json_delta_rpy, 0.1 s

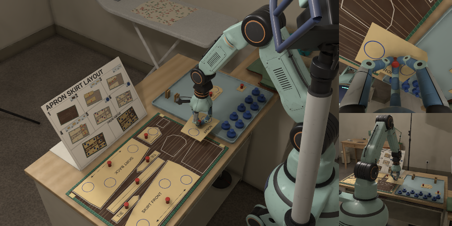R 420 -46 82, 0 0 -100, 14 -99 0, 8, tips 0 -13 146, 11 6 146, -10 5 146. Base. Camera -141 919 1126, 45 -60 -67, -80 -60 0

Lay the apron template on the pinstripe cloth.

{"arm": {"position": {"x": -13.7, "y": 17.1, "z": -2.2}, "rotation": {"roll": -0.2, "pitch": 0.3, "yaw": 0.0}, "grip": 0.00}}
